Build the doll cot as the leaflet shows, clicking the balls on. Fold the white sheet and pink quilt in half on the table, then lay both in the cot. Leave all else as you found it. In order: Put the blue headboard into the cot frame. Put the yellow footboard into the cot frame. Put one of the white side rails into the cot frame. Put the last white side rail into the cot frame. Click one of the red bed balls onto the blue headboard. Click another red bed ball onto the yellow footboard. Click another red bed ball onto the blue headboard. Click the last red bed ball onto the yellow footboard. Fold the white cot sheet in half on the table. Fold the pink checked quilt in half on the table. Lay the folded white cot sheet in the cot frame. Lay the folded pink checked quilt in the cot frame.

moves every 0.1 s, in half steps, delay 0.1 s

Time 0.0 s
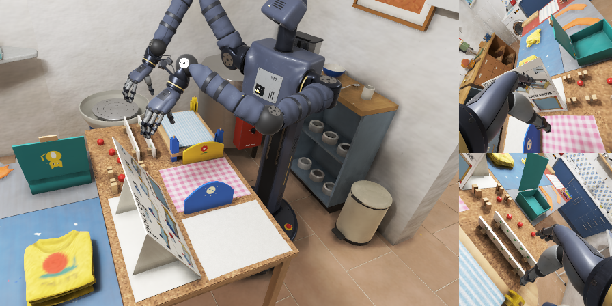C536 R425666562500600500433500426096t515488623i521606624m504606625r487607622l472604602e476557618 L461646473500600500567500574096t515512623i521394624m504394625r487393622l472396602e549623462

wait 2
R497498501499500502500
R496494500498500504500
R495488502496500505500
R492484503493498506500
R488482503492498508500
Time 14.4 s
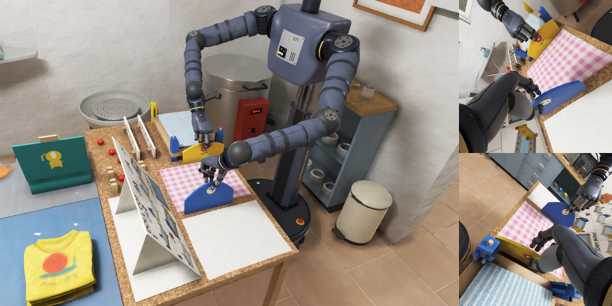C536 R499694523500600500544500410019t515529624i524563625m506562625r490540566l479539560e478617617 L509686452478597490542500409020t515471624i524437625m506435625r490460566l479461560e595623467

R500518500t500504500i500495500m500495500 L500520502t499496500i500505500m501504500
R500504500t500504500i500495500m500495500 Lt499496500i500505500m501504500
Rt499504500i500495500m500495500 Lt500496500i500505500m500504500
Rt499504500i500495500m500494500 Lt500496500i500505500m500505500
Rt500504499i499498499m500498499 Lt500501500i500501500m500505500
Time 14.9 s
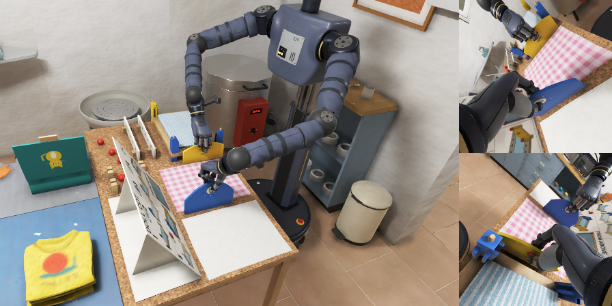C536 R499698523500600500544500410006t515534624i524555626m506555626r490540566l479539560e479619616 L509690452478597490542500409008t515466624i524444626m507442625r490460566l479461560e593625469

Rt502514495i498495497m500495496r500500498l500500498 Lm500505500
Rt503523491i498491496m499491494r500500497 Lm500505500
Rt503523490i498489495m499489493r500500497l501500497 Lt501488497i499507498m499502498r500500499l500500499
Ri498488495m499488494r500500497 Lt502478493i498511496m499505496r500500497l501500497
Rt502522491r500500497l501501498 Lt503472489i497513495m499508494
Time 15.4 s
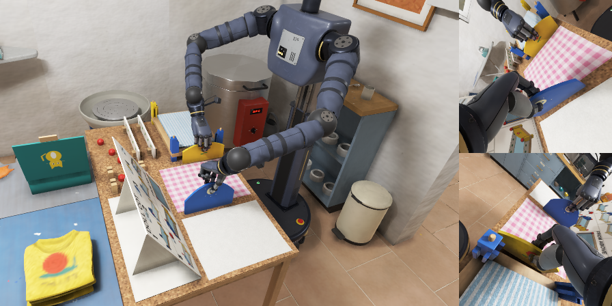C536 R499698523500600500544500410002t516537624i524554625m506554625r490540563l479540558e479619616 L509690452478597490542500409005t515467625i524447626m506447626r490460566l478461559e593625469

Rr500500497l501500498 Lt503475490m499510495r500501496l501501497
Rr500500497l500500498 Lr500502497l501501497
Li496513494r500502497
Rr500501497l500500498 Lr500501497
hold
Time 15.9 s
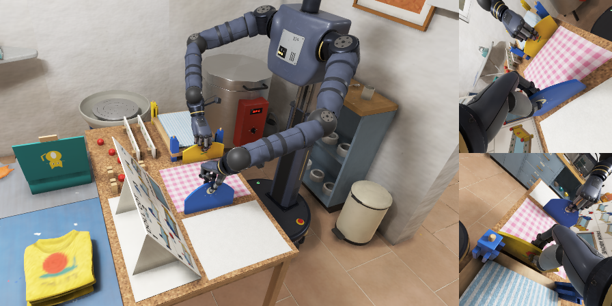C536 R499698523500600500544500410002t515536624i524554625m506554625r490540559l479540554e479619616 L509690452478597490542500409003t515464624i524447626m505446625r490462561l479462555e593625469

Rl500501498
hold
Rr499501499l500501499
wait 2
Rt503522491r500498501l501498502
hold
Rr500498501
Rr500498501l502499501
hold
Rl501499501
hold
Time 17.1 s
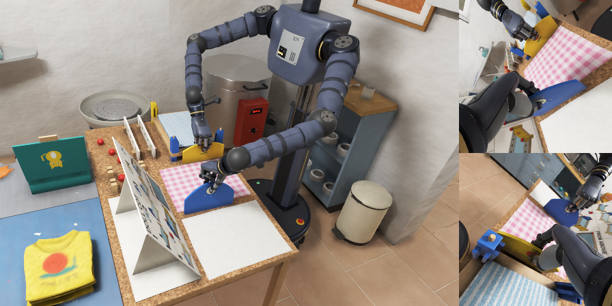C536 R499698523500600500544500410002t516536624i524554625m506554625r490538559l479538554e479619616 L509690452478597490542500409003t514464624i524447626m505446625r491462559l479462554e593625469

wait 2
R500470500 L502480500
R500440500 L502458502
R500414500e481452513 L507438518
R502400502e480442510 L511428537
R502392502 L517432558
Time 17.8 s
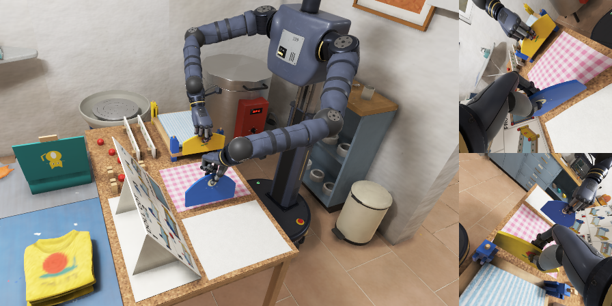C536 R498684523500600500544500410002t516536624i524554625m506554625r490538559l479538554e476613618 L510680455478597490542500409003t514464624i524447625m505446625r491462559l479462554e597623466

R496396501 L519444577502500500500
R470416498 L517456587e541490488
R440440494 L512462592e526490491
R412462493 L504468595e513492495
R397478494 L495472597e498498500
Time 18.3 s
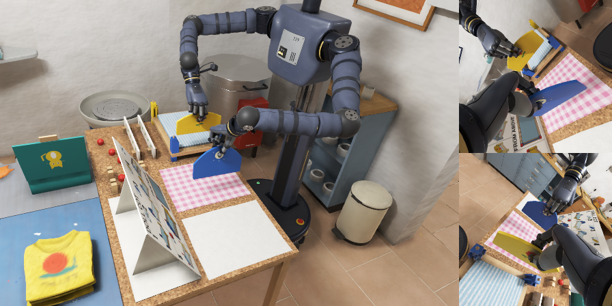C536 R490661522500600500544500410002t516536624i524554625m506554625r490538559l479538554e473601621 L514666477478597490542500409003t514464624i524447625m505446625r491462559l479462554e609620462

R393488497 L485472595
R394490501 L475474595
R394490507 L465476591502498500500
R395490516 L458476587
R398490529 L452476586
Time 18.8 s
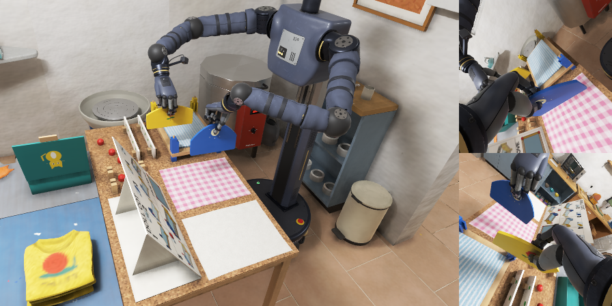C536 R460657522501600500544500410002t516536624i524554625m506554625r490538559l479538554e474602616 L507660503478597490543501410003t514464624i524447625m505446625r491462559l479462554e602620464

R406490542e499488485 L449476584
R420492564 L451474580
R437492581 L458474577
R464494597 L470478569e448488524
R487494606 L480486557
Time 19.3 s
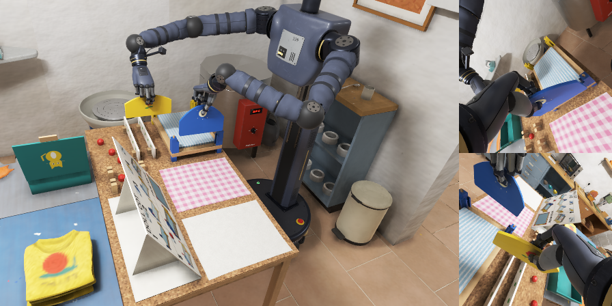C536 R438655538500600500544499410002t516536624i524554625m506554625r490538559l479538554e473601617 L493653525479597491543501410003t514464624i524447625m505446625r491462559l479462554e583620471

R507496607 L491510533
R520498604e509490610 L500530512
R531498600 L502524500
R535498599
R541500600 L502500498
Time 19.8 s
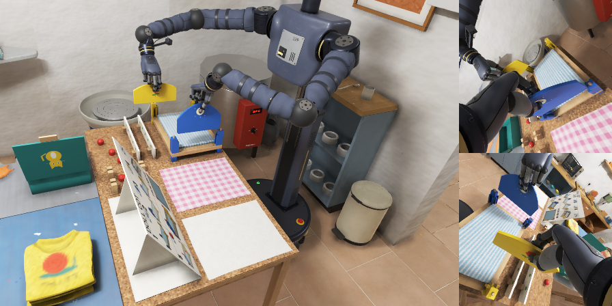C536 R441655567499600500544500410002t516536624i524554625m506554625r490538559l479538554e474600646 L491657531478597490543501410003t514464624i524447625m505446625r491462559l479462554e578621475

R545500599
R548502597
R547506593
R541516580
R535528562
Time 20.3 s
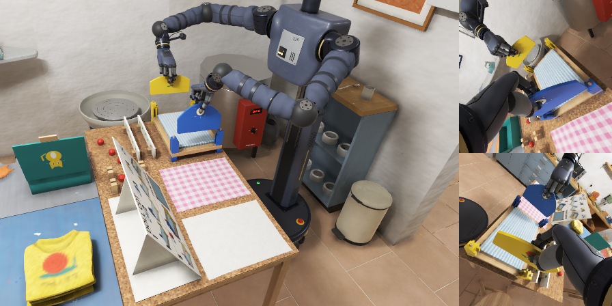C536 R453656594499600500544500410002t516536624i524554625m506554625r490538559l479538554e486597674 L491657531478597490543501410003t514464624i524447625m505446625r491462559l479462554e578621474

R520540535
R504544509
R500530498
hold
hold
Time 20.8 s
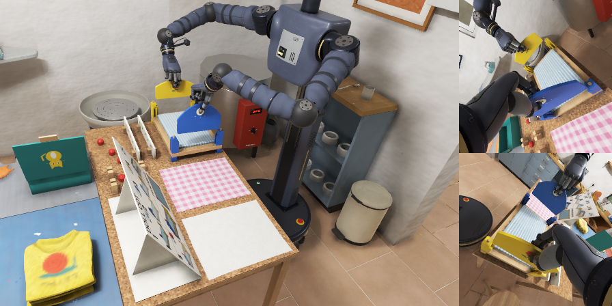C536 R456665600500600500544500410002t516536624i524554625m506554625r490538559l479538554e490597680 L491657530478597490543501410003t514464624i524447625m505446625r491462559l479462554e578621474

hold
hold
L498506500500494502500
L496512501502490502500
L498518502
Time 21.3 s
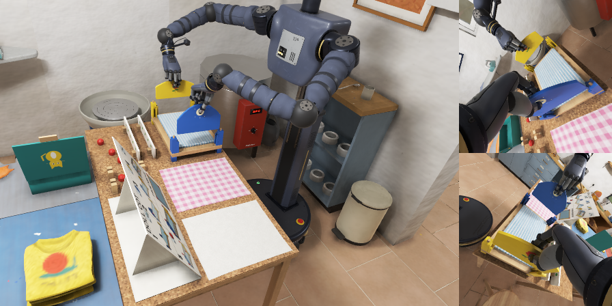C536 R456665600500600500544500410002t516536624i524554625m506554625r490538559l479538554e490597680 L491658530478597490546501411003t514464624i524447625m505446625r491462559l479462554e578621474

L500520500
L500512500
L500504500
hold
hold
